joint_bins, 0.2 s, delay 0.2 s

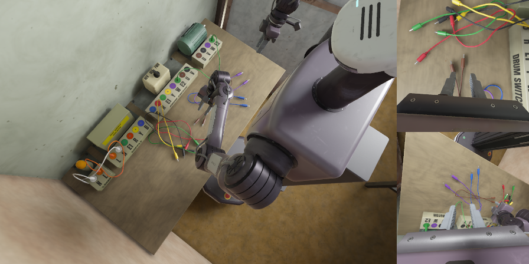R joints 87 105 -106 125 -66 9 83, 288 -349 1078, 3 36 -93, -45 84 31, 30. L joints 19 -2 -71 72 19 -106 -46, 341 -23 894, 3 45 -89, 100 -6 0, 30. Torso joints 928. Base. Camera 173 328 1939, 11 -23 -97, -80 -59 5

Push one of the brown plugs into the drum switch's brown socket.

128 128 128 128 128 128 128 69 125 133 130 128 127 134 127 70 128 128 128 128
